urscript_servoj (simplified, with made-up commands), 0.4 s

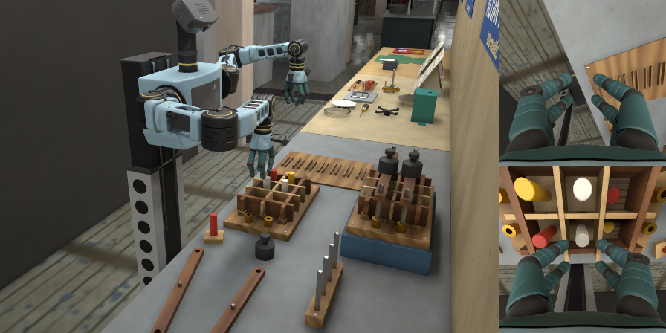R joints 92 26 -92 122 -90 90 6, 327 -33 117, 0 -3 -100, 0 -100 3, 38, tips 18 -27 131, 19 27 131, -19 28 131, -19 -28 131. L joints 79 117 -65 120 -78 101 -16, 272 499 217, 0 1 -100, 94 -35 0, 28, tips 18 22 131, 19 -22 131, -19 -22 131, -19 21 131. Torso joints 683. Base. Camera 797 -1253 693, -36 85 -39, 92 39 0
right: servoj([1.5989, 0.4624, -1.6111, 2.1378, -1.5638, 1.5656, 0.0990])
right: rq_move(169)
right: set_thumb([0.018, -0.027, 0.131])
right: set_index([0.019, 0.027, 0.131])
right: set_middle([-0.019, 0.028, 0.131])
right: set_ring([-0.019, -0.028, 0.131])
left: servoj([1.3793, 2.0474, -1.1275, 2.0875, -1.3657, 1.7606, -0.2768])
left: rq_move(191)
left: set_thumb([0.018, 0.022, 0.131])
left: set_index([0.019, -0.022, 0.131])
left: set_middle([-0.019, -0.022, 0.131])
left: set_ring([-0.019, 0.021, 0.131])
set_torso([0.683])
set_base([0.000, 0.000, 0.0000])

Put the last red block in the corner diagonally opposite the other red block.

right: servoj([1.6277, 0.5008, -1.5379, 2.2918, -1.4837, 1.5943, -0.0191])
right: set_middle([-0.019, 0.028, 0.130])
right: set_ring([-0.019, -0.027, 0.131])
left: set_thumb([0.018, 0.023, 0.131])
left: set_ring([-0.019, 0.022, 0.131])
set_base([0.000, 0.000, -0.0001])
